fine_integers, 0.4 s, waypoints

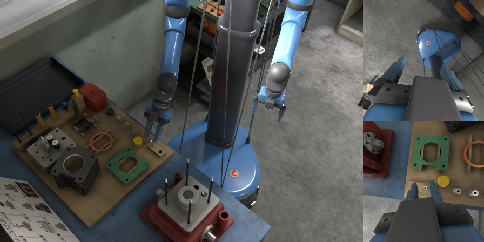R 403 -183 854, 57 -7 -82, -12 -99 0, 32. L 160 217 900, 0 0 -100, 0 -100 0, 94. Base. Camera 1190 214 2040, -59 -21 -78, -35 94 2
40347,-18272,85436,29604,-1828,9264,3192,16033,21653,90000,31391,-26,33,9400,0,0,0

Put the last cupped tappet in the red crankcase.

40481,-18319,82694,29566,-1960,9275,3192,16042,21647,90001,31402,-27,42,9400,17,-4,-1
